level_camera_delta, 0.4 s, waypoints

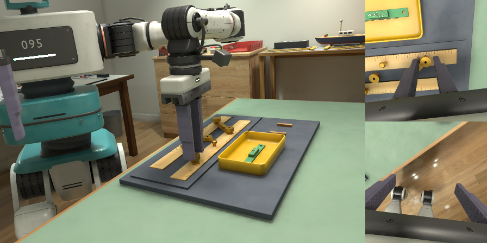R -346 137 446, 0 100 0, -96 0 -29, 128. L -2 255 603, 0 100 0, -47 0 -88, 32. Base. Camera 307, -3 30 95, 100 10 0

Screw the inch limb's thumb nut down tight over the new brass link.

R500500500 L500503500500393500500 B500500500
